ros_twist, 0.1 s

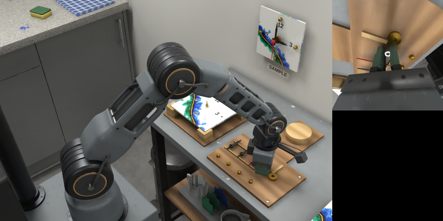R 511 -181 872, 1 0 -100, -88 -48 0, 14. Camera -171 -634 1747, 47 62 -63, 76 -64 -6

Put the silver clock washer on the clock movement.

twist: {linear: {x: 0.009, y: 0.041, z: 0.070}, angular: {x: 0.00, y: 0.00, z: 0.00}}
gripper: {position: 0.000}
